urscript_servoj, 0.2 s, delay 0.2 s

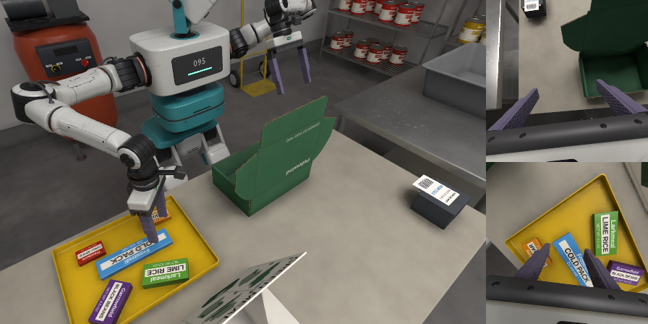R joints 113 60 -119 92 -79 82 -17, 480 -380 84, 0 0 -100, 71 -70 0, 75. L joints 139 60 -101 131 -77 89 69, 394 227 280, 46 0 -89, 0 -100 0, 128. Torso joints 282. Base. Camera 999 -524 734, -58 49 -65, 64 76 1
servoj([1.9768, 1.0512, -2.0750, 1.6055, -1.3789, 1.4254, -0.2990]) # right
rq_move(106) # right
servoj([2.4201, 1.0523, -1.7561, 2.2808, -1.3416, 1.5600, 1.2094]) # left
rq_move(0) # left
set_torso([0.282])
set_base([0.000, 0.000, 0.0000])

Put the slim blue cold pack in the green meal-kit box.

servoj([1.9990, 1.1460, -2.0856, 1.5517, -1.3964, 1.4560, -0.9099]) # right
rq_move(80) # right
servoj([2.4192, 1.0515, -1.7570, 2.2820, -1.3431, 1.5593, 1.2110]) # left
